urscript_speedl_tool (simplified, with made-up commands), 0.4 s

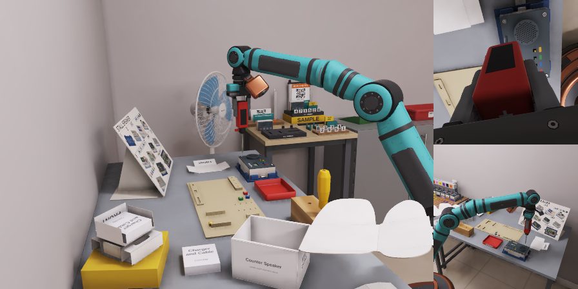R 91 270 1494, 0 100 0, 97 0 25, 42. Camera 515, -1 26 97, 100 4 0

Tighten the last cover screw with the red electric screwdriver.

speedl(in_tool([-0.216, -0.010, -0.014, -0.01, 0.01, 0.12]), a=5)
rq_move(181)
